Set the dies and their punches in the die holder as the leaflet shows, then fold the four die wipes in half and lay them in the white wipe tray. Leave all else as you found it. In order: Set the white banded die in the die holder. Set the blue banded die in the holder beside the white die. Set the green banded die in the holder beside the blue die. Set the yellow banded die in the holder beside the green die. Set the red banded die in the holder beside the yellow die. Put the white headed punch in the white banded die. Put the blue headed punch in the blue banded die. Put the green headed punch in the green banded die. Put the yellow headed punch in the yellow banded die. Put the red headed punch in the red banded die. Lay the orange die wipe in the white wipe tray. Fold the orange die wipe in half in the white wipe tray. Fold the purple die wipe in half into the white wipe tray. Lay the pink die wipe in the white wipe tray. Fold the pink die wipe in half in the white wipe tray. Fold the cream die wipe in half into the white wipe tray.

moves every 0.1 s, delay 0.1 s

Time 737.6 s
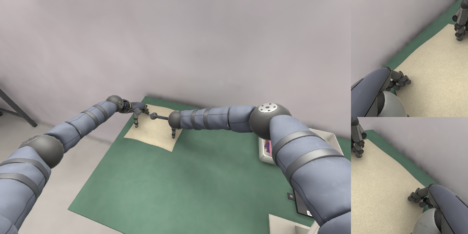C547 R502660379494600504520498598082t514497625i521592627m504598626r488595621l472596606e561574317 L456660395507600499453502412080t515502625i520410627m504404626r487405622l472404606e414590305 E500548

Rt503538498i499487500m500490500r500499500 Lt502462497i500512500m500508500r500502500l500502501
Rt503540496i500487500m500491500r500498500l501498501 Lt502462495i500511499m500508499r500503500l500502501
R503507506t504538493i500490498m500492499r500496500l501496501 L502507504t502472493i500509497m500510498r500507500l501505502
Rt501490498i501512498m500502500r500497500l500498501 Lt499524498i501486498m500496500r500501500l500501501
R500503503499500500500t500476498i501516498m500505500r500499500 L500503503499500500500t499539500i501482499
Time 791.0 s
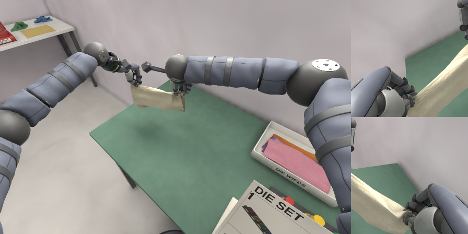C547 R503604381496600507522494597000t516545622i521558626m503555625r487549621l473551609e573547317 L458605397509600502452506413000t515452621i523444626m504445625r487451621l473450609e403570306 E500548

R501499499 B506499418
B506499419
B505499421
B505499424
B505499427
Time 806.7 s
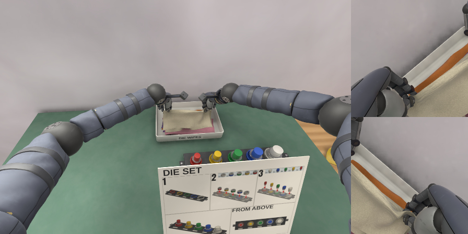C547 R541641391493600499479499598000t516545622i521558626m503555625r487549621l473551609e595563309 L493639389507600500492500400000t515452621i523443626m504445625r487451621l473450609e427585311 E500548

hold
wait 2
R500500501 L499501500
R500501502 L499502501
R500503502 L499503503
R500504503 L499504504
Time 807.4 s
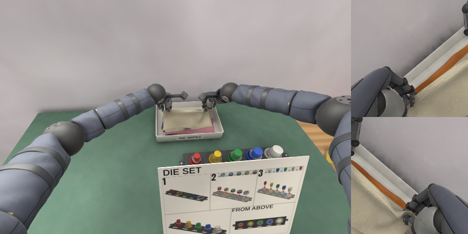C547 R541641392493600500479499598000t516545622i521558626m503555625r487549621l473551609e594563309 L493639390507600500493501400000t515452621i523443626m504445625r487451621l473450609e428585311 E500548

R500505505 L499506505
R501506507 L499507506
R500507507 L499508507
R500507507 L498508507
R500507507500501500500 L498508507
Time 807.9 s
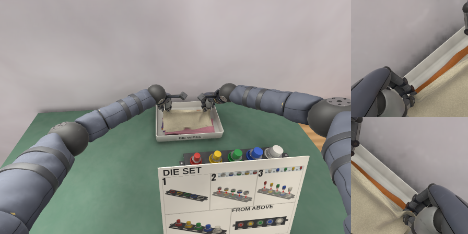C547 R541644395493600499479499598000t516545622i521558626m503555625r487549621l473551609e590566310 L492643393507600500492500400000t515452621i523443626m504445625r487451621l473450609e431586311 E500548

R500507506 L499508507501499500500
R501508506 L499508506
R500508505 L499508506
R500508505 L499509505
R501507505 L499509505
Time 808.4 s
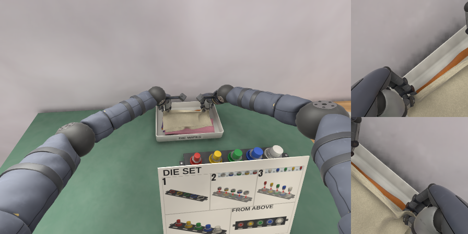C547 R540649399493600499480499598000t516545622i521558626m503555625r487549621l473551609e586570311 L492648397507600500493501400000t515452621i523443626m504444625r487451621l473450609e435587311 E500548

R500506504 L499508504
R500505502 L499506503
R501504501 L500504502
R501502501 L500502501
hold
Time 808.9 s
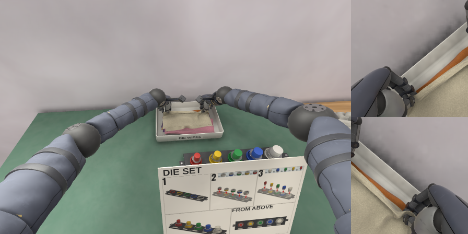C547 R540652400493600499480499598000t516545622i521558626m503555625r487549621l473551609e583572312 L492651399507600501493501400000t515451621i523443626m504444625r487451621l473450609e438588311 E500548

hold
L499500500
hold
Rt504530483
R500500501t503522489i498481492m501492496r500501501l500501500 L499500501t503481490i496519492m500509496r500499500l499498500
Rt501505498i499491497m501498498r500506501l500506500 Lt501498499i497508496m500503498r500494500l500495500
R500500501t500492502i500499499m501502500r500508500l500507500 L499500502t500511503i498501499m500499500r500492500l500494500
R501500502t500489502i502500499m501504500r500508500l500507500 L499500502t501514504i500499499m501497500r500491500l500492500
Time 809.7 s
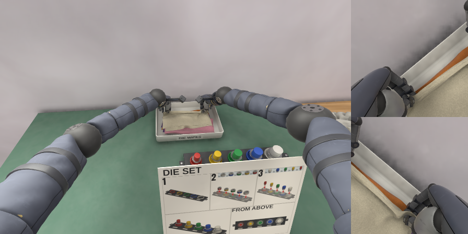C547 R540652401493600499480499598000t515544622i519558626m503556626r487552622l473554609e583572312 L492651399507600501493501400000t514452621i521442626m503444625r487448621l472447609e439588311 E500548

R500500503501500500500t499489502i501501499m501504500r500506500l500506500 L501500502500501500500t501516504i500499499m501496500
R499500504t500492501i501504500m500504500r500505500l500505500 L502499503i500497500m500496500r500495500l500493500
R499500506t500497500l500504500 L501499505t500504500i500497500m500497500
R499500508t500498500i500504500m500503500r500504500l500504500 L500499506t500501499i500497500m500497500r500496500l500495500
R498500509m500502500 L499499507i500497500
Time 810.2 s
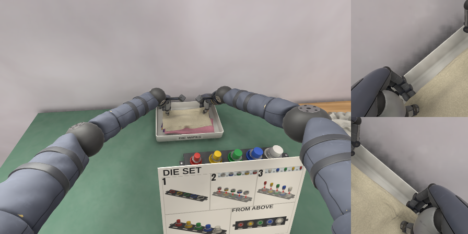C547 R540652403493600500480498598013t515532624i521560625m504561625r487561621l473563609e580574313 L492651401507600500492501400014t515468625i521440625m504440625r487439621l473437609e441587312 E500548

R498500510t500497500i500503500m500503500r500503500l500503500 L499498508t500502500i500496500m500497500r500497500l500497500
R499497510r500502500 L500497508l500498500
R500495509t500497500i500502500m500503500r500502500l500502500 L500495507t500503500m500497500r500498500l500498500
R500491506 L500491504i500499500
R500487503i500502500r500502500l500502500 L499488502i500499500r500498500l500498500
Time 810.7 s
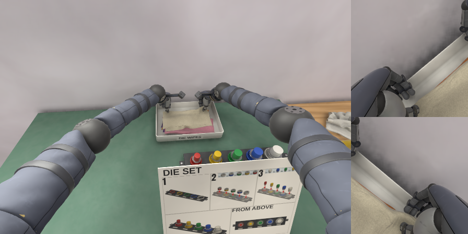C547 R540651408493600500480499598020t515529624i521564625m504564625r487565622l472567609e573575314 L492650405507600500492501400020t515471624i521436625m504436625r487435621l472433609e445584313 E500548

R499484502r500501500 L499487501
R500485500t500499500m500501500r500501500l500502500e507487502 L500486500t500501500i500498500m500499500
R500486499i500501500r500501500 L500486499i500499500l500499500
R501485499t500498500i500502500m500502500r500502500l500502500 L500487499t500502500i500498500m500498500r500498500l500498500
R500485496l500501500 L500487497e491494503
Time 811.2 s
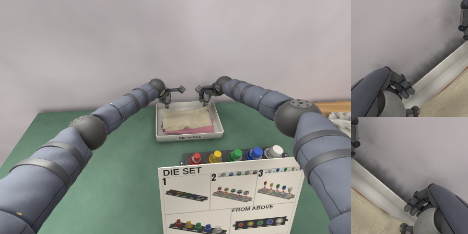C547 R540643409493600500480498598023t515528624i521566625m504566625r487567622l472569609e577569315 L492643405507600501492501400023t515472624i521434625m504434625r487434621l472432609e442582314 E500548

R501486494t500498500i500502500m500502500r500502500l500502500 L501486495t500502500i500498500m500498500l500498500
R500487493 L501486493
R501486493t500498500i500502500m500502500r500502500l500502500 L500486493t500502500i500498500m500498500r501498500l500498500
R500486493i500501500r500501500 L500486493m500499500
R501487494t501498500i500501500r500501500 L500487494t500502500m500499500
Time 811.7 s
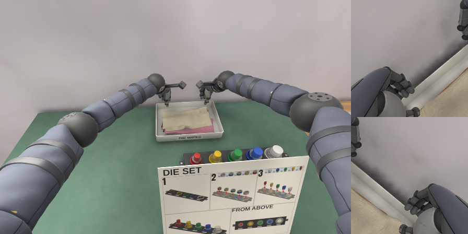C547 R540635406493600501480498598028t514526624i521569625m504569625r487569622l472571609e584563313 L492635402507600501493501400028t515474624i521431625m504431625r487431621l472429609e436580314 E500548

R500490494 L501489495r500499500
R500491495 L500492496
R500494497 L500495496
R501496498 L500497498
R500498499 L500498499
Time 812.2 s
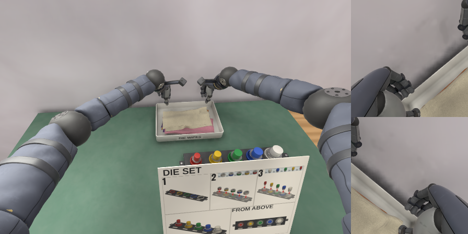C547 R540630403493600500480498598030t515524624i521569625m504569625r487570622l472572609e588560313 L492630400507600501493501400030t515476624i521431625m504431625r488430621l472428609e433579315 E500548

hold
hold
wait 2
R500499499t500499500i500501500m500501500r500501500l500501500 L500499499t500501500i500499500m500499500r500499500l500499500
R500497498t500497500i500503500m500503500r500503500l500503500 L500498498t500503500i500497500m500497500r500498500l500497500
R502495497 L499496496
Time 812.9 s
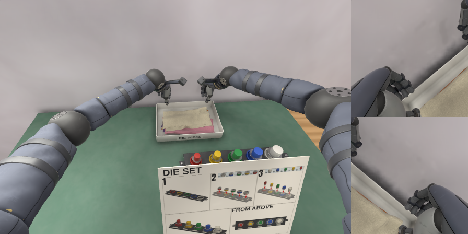C547 R540629403493600500480498598032t515523624i521570625m504570625r487571622l472573609e588560312 L492630399507600500493501400032t515477624i521430625m504430625r488429621l472427609e432579314 E500548

R503493495501500500500t500496500i500504500m500504500r500504500l500504500 L498493494501500500500t500504500i500496500m500496500r500496500l500496500
R503491493502500500500t500497500i500503500m500503500r500503500l500503500e511490496 L498491493502500500500t500503500i500497500m500497500l500497500
R503488491t500496500i500504500m500504500r500504500l500504500 L498489491502500500500t500504500i500496500m500496500r500496500l500496500
R504487490501500500500t500495500i500504500m500504500r500504500l500505500 L497487489502500500500t500505500i500496500m500495500r500496500l500495500
R505486489502500500500t500496500 L498486488502500500500m500497500l500497500
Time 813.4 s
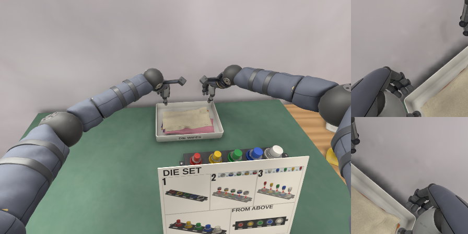C547 R542624399493600503480496598043t515518624i521576625m504576626r487577622l472579609e594555310 L491624395507600504493504400043t515482624i521424625m504424626r488424622l472421609e426579313 E500548

R505485489502499500500t500494500i500505500m500505500r500505500l500506500 L497485489t500506500i500495500m500495500r500494500l500495500
R505485489502499500500t500497500m500503500l500503500 L497485489502500501500t500503500m500497500r500496500
R505486489502500501500t500494500i500507500m500507500r500507500l501504500 L498486489t500506500i500493500m500493500r500493500l501496500e488495498
R505486489502500501500t500497500i500503500m500503500r500503500l500502500 L497486488502500500500t500503500i500497500m500497500r500497500l501497500e487494498
R505486489502500500500t500493500i500507500m500507500r500507500l500506500 L497486488502500500500t500507500i500493500m500493500r500493500l500494499
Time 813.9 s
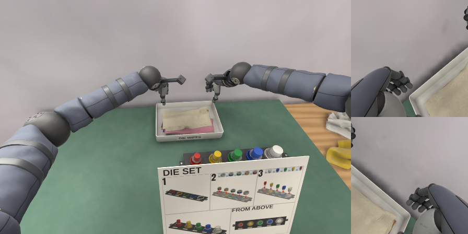C547 R545616393492599507479491597057t515511624i521583625m504583626r487584622l473585609e603551305 L489616389506599508493508401057t514489624i521417626m504417626r488416622l473415609e419577312 E500548

R505486489t500497500i500502500m500503500r500502500l500503500 L496486488502500500500t501503500i500498500m500498500r500498500l500496500
R505486488502500500500t500492500i500507500m500508500r500507500l501505499 L496486487502500500500t501508500i500493500m500493500r500493500l500495499
R507486487502500500500t500497500i500502500m500503500r500503500l501502500e513491490 L495486486502500500500t500503500i500497500m500497500r500498500l501500500
R509484485503500500500t500492500i500508500m500508500r500508500l500506498e516489486 L494484484502500500500t500508500i500492500m500492500r500492500l500494498
R510483482503500501500t500497500i500503500m500503500r500503500l500503499 L492482482503500501500t500503500i500497500m500497500r500497500l499495498
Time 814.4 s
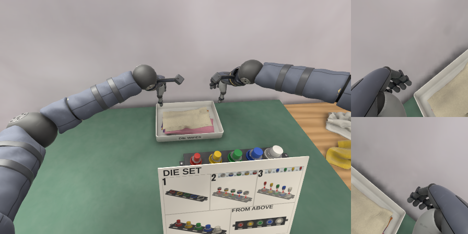C547 R548608386493599512479487597071t515504624i521590625m504590626r487591622l473591608e611546299 L487608382506599512493513401071t515496624i521410626m504410626r488410622l473412609e412575310 E500548

R511483481503500501500t500492500i500508500m500508500r500508500l499507497 L490482480504500501500t500508500i500492500m500492500r500492500l500493498e482494493
R511481482504500500500t500496500i499504500m500503500r500503500l499505498 L490482479504500500500t500504500i500497500m500497500r500497500l499494498e482492492
R512483481504500500500t500492500i499508500m500508500r500508500l499507497 L490484479503500500500t500508500i500493500m500492500r500492500l499491496
R512484481503500500500t500496500i500504500m500504500r500504500 L490485479503500500500t500504500i500497500m500496500r500496500l499494497
R511485483503499500500t500494499i500505500m500507500r500507499l500506497 L490485481503500501500t500506499i500494499m500493499r500493500l500493497
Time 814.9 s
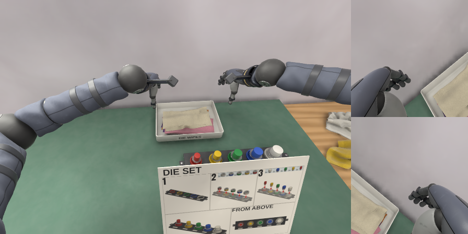C547 R555598376492598519480480596092t515493624i521601625m504600626r487600622l472600605e621543288 L481598371506598520493521402091t515506624i521400626m504400626r487400622l472402605e403572306 E500548

R510487484503499500500t500496499i500504499 L491487483503500501500
R509489487502500500500t501495499i500504499m500505500r501505500l500503498 L493488486t500505499i500495499m500495500r500495500l500495497
R507491490501500501500l500502499 L495491489501500500500t500502500i500498500m500498501r500498500l500498499
R504494494501500501500i500502499 L496494493501500500500t500502499i500498499m500497500r500498500l500498499
R502497496t500499500i500501500r500501500 L498497496t500501500
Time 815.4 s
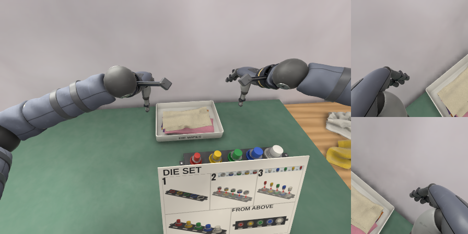C547 R559593370491597523479475595096t515488623i521605624m504606626r488606622l472603603e627543280 L477593364505597524493525403096t515511623i521396625m504395626r487394622l472396602e398571303 E500548

L499499499
hold
R500500500
hold
hold
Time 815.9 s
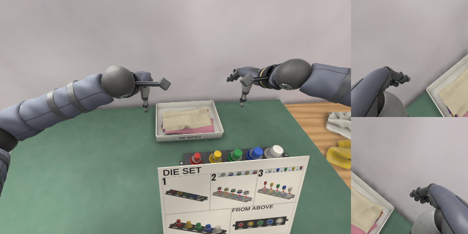C547 R559592369491597523479475595096t515488623i521606624m504606626r488607622l472604602e627543279 L477593364505597524493524403096t515512623i521398626m504393625r487393622l472395602e397571303 E500548

hold
hold
hold
hold
hold
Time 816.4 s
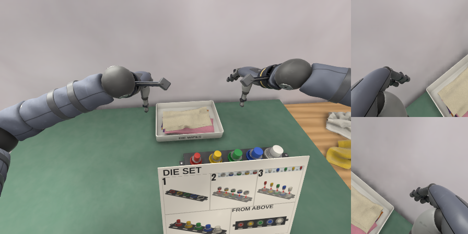C547 R559592369491597523479475595096t515488623i521606624m504606626r488607622l472604602e627543279 L477593364505597524493524403096t515512623i521398626m504393625r487393622l472395602e397571303 E500548

done
